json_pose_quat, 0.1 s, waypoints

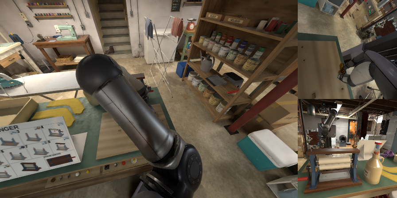R 290 -353 174, 14 1 -99, -97 22 -14, 4, tips 13 26 104, 14 49 105, 6 37 53, -9 36 47. Base. Head -56 46. Camera 96 -68 682, 39 -58 -72, -83 -56 0
{"arm": {"position": [0.290, -0.353, 0.174], "rotation": [0.060, -0.623, 0.779, -0.041], "gripper": 0.004, "thumb": [0.013, 0.026, 0.104], "index": [0.014, 0.049, 0.105], "middle": [0.006, 0.037, 0.053], "ring": [-0.009, 0.036, 0.047]}, "base": [0.000, 0.000, 0.000], "head": [-0.973, 0.797]}

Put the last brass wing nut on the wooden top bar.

{"arm": {"position": [0.357, -0.380, 0.194], "rotation": [0.145, -0.733, 0.662, -0.053], "gripper": 0.000, "thumb": [0.014, 0.038, 0.101], "index": [0.015, 0.038, 0.101], "middle": [0.006, 0.037, 0.054], "ring": [-0.008, 0.035, 0.048]}, "head": [-0.959, 0.796]}
